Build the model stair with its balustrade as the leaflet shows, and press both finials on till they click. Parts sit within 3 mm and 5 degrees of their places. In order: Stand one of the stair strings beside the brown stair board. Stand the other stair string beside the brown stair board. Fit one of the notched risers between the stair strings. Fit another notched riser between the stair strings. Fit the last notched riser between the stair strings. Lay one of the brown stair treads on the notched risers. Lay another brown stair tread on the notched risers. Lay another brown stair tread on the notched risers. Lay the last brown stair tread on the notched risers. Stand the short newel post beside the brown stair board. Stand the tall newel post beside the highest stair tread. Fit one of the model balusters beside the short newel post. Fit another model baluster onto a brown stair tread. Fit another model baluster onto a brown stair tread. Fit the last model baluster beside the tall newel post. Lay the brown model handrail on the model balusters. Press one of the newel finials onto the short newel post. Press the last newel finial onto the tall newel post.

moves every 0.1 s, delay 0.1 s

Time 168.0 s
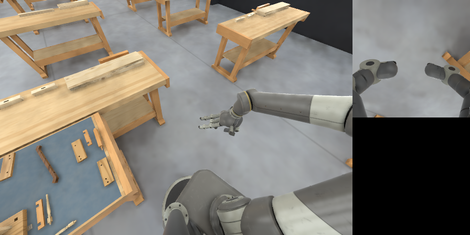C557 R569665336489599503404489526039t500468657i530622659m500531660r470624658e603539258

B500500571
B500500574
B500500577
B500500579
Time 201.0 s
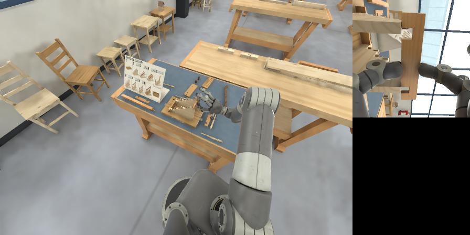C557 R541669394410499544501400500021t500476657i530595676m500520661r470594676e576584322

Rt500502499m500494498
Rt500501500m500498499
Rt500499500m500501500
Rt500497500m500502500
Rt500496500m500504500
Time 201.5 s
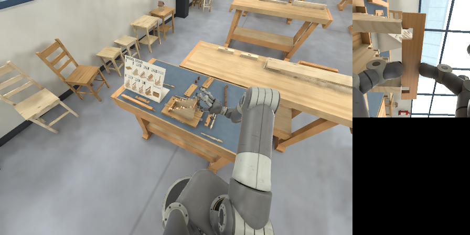C557 R541669394410499544500400500023t500475657i530595676m500521661r470594676e576584322

Rt500495500m500505500
Rt500491501i500515492m500510500r500515492
Rt500493500i500520489m500508499r500517491
Ri500520488r500517490
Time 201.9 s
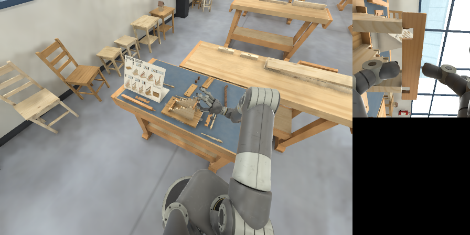C557 R541669394410499544500400500038t500468658i530606671m500530661r470605671e576584322

Rt500498500i500516489r500516489
Ri500511491r500514490
Ri500508493r500511492
hold
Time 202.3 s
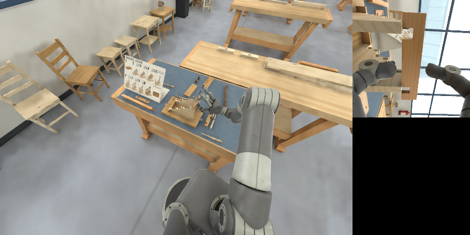C557 R541669394410499544500400500042t500466658i530622659m500532660r470623659e576584322

Rr500502498
hold
R501500499r500503497
R505500497
R509500495
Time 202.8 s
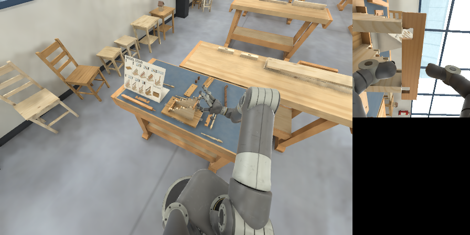C557 R541669394410499544500400500043t500466658i530624657m500532660r470622659e577584321

R514500493
R518500491
R516500492
R511500495
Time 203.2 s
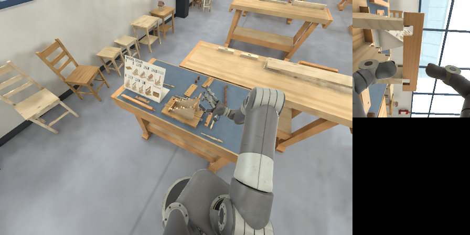C557 R548669391410500544500400500043t500466658i530624657m500532660r470622659e581584320

R506500498
R502500499
hold
hold
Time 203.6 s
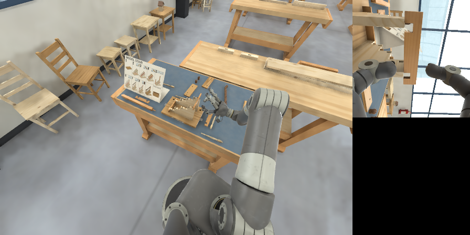C557 R550669390410499544500400500043t500466658i530624657m500532660r470622659e582584320

Rt500498503i500499501m500502503r500502498
Rt500488512i500491507m500515512r500494504
Rt500467520i500479515m500536519r500482513
Rt500450516i500471518m500544515r500480513
Rt500455507i500475514m500538507r500479511
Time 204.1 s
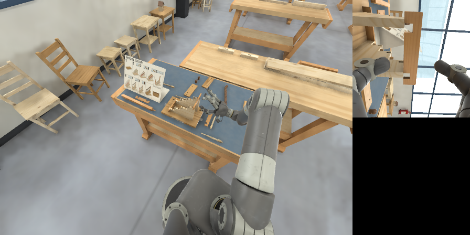C557 R550669390410499544500400500104t500438677i530606670m500565679r470603673e582584320

Rt500471499i500484508r500488504
Rt500486497m500511499
Rm500507498r500500498
hold
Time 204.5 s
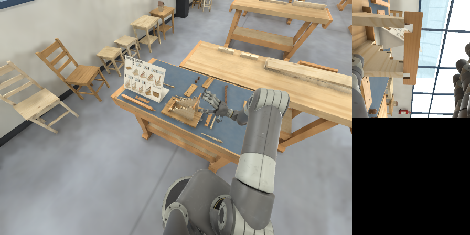C557 R550669390410499544500400500152t500408676i530591678m500588679r470590678e582584320

R499500498500499499500t500508500i500491500m500493499r500492500
R497501494500497497500t500512500i500488500m500488500r500488500
R494503489501493493500t500511500i500488500m500488500r500488500
R492506482502489489500t500509499i500489499m500489499r500490499
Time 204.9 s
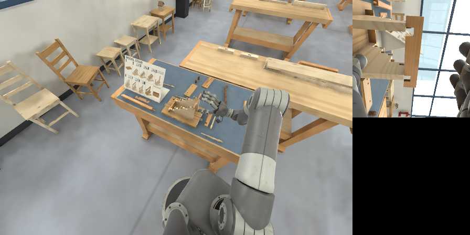C557 R548670387408504539495400499137t500418676i530579678m500578678r470579678e581583319

R491508476503484484500t500507500i500489500m500489500r500489500
R490509469504480480500t500507500i500488500m500488500r500489500
R494510466505478478500t500507500i500488500m500487500r500488500
R500510466505476478500t500507499i500488500m500488500r500489500
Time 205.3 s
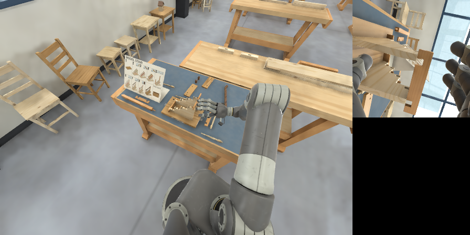C557 R545675374405529515469406488115t500426677i530565678m500564678r470566678e575575318

R508509468506475478500t500508499i500488500m500488500r500488500
R514508470507474478500t500508499i500488500m500488500r500488500
R520505474508474478500t500509500i500488500m500488500r500488500
R526503478508474479500t500510500i500488500m500488500r500488500
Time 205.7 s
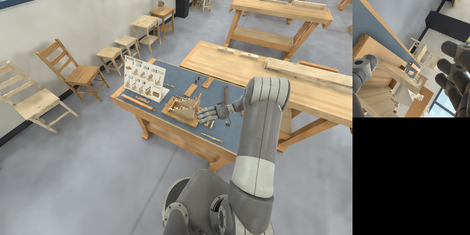C557 R551679360420559486450422462092t500435676i530551678m500550678r470552678e567566315

R531501483508474480500t500511500i500488500m500488500r500488500
R534499489509474480500t500511500i500488500m500488500r500488500
R537497495510475481500t500511500i500488500m500488500r500488500
R538497500510475482500t500512500i500488500m500488500r500488500
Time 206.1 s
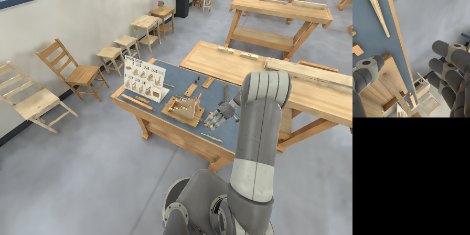C557 R566679354449581472450445433066t500447676i530537678m500536678r470538678e560559311

R540497505509474482500t500512500i500488500m500488500r500488500
R540497510509474483500t500512500i500489500m500490500r500488500
R539497516510474484500t500512500i500495500m500495500r500494500
R538496521511474484500t500512500i500496500m500496500r500495500
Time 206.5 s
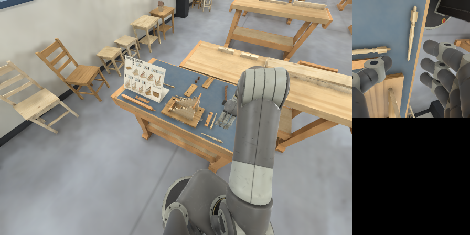C557 R585678358482594471470467410041t500460676i530524678m500524678r470525678e555556309

R536494525511474484500t500512500m500498500
R534491530510474485500t500512500i500498500
R531488534510473485500t500502500i500498500m500498500r500498500
R527485538510472486500t500503499i500497499m500497499r500497499
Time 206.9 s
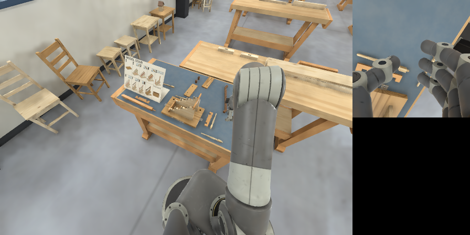C557 R600675371512598485503485401027t500472676i530522678m500522678r470522678e551555308

R522482540510472486500t500501500i500499500m500499500r500499500
R519479542511472486500t500505499i500499499r500499499
R513477544510472487500t500507498i500498499m500499499r500498499
R508475546510472488500t500499500i500501500m500501500r500501500
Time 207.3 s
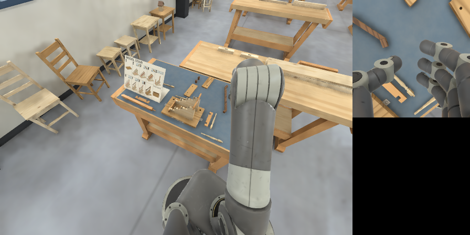C557 R609666390533594509542494410022t500475675i530520677m500520678r470520677e549553306

R502473547510472488500t500501500i500500501m500499500r500500501
R497472546509472488500t500500501i500502501m500502501r500502501
R491471545508471488500t500501500i500500501m500500501r500499500
R486470544508471488500t500501501i500501500m500502500r500501500
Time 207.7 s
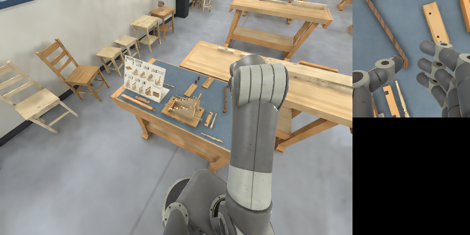C557 R608654411539585536576493435022t500475675i530521678m500521678r470521678e549551304

R481469541508471489500m500501500
R476470538507470489500
R472470535507470489500
R467471533506470490500
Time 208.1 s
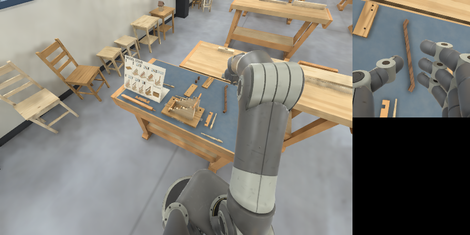C557 R598640428531574559595482473023t500476676i530522678m500522678r470522678e553547301

R463473528505470490500
R461474524505470490500
R458476519504470490500
R457478515504470489500e534500493
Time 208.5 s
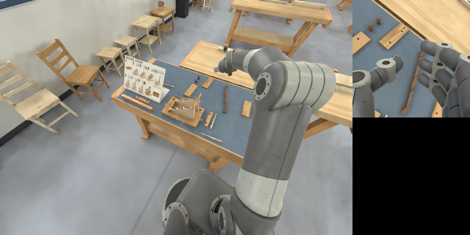C557 R581629439512567573593467514023t500476676i530522678m500522678r470522678e563545298

R456480510503470489500e537503494
R455482505502470490500
R455485500501470490500
R456490495501469489500
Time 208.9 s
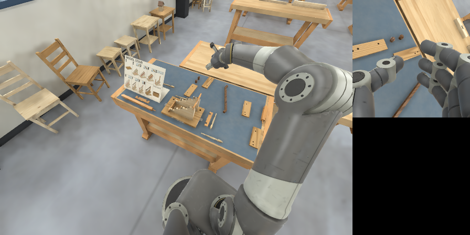C557 R560622442490565576571452551023t500476676i530522678m500522678r470522678e576547296

R457496490500469488500
R459501485499469488500
R462508480498468488500
R467515477497469487500
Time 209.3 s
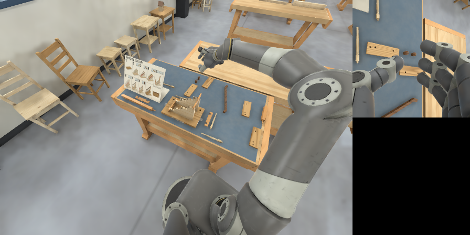C557 R542622436470570565530442576023t500476676i530522678m500522678r470522678e587553297

R472519473496470486500
R476522470495470486500
R482524468494470485500
R489524466494471485500
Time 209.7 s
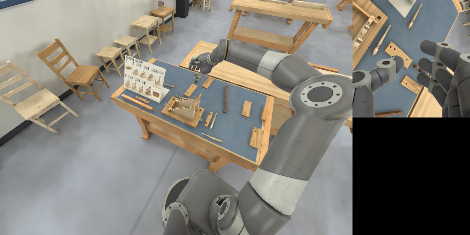C557 R531632423463581545481446582023t500476676i530522678m500522678r470522678e590557300

R495524465493472484500
R502523464492473483500
R508523465492474483500
R513521467491475482500
